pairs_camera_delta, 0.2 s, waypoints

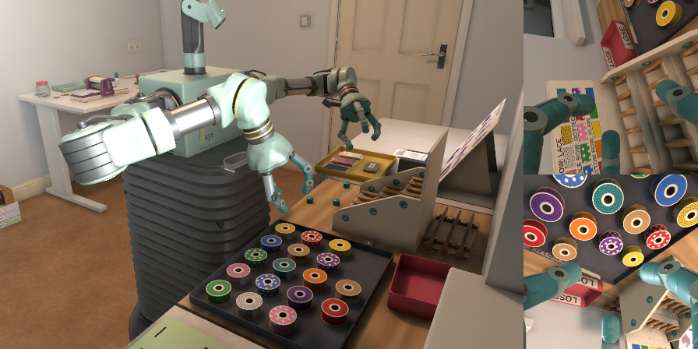R 56 44 883, 38 79 48, 32 -60 73, 59, tips 0 -38 147, 33 19 147, -33 19 147. L 288 -109 1149, 14 78 -61, -72 51 47, 52, tips 0 53 147, 21 -12 147, -21 -12 147. Base. Camera 594, 1 -92 -39

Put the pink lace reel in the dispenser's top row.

R: position x=+1 y=+0 z=+0 rotation rx=-0.6 ry=+0.3 rz=-0.7 thumb thumb_x=+0 thumb_y=+0 thumb_z=+0 index index_x=+0 index_y=+0 index_z=+0 middle middle_x=+0 middle_y=+0 middle_z=+0 | L: position x=-39 y=+23 z=+24 rotation rx=+7.7 ry=-10.0 rz=+14.9 grip=-1 thumb thumb_x=+0 thumb_y=+0 thumb_z=+0 index index_x=+0 index_y=+0 index_z=+0 middle middle_x=+0 middle_y=+0 middle_z=+0 | base forward=+0 left=+0 turn_left=+0.0
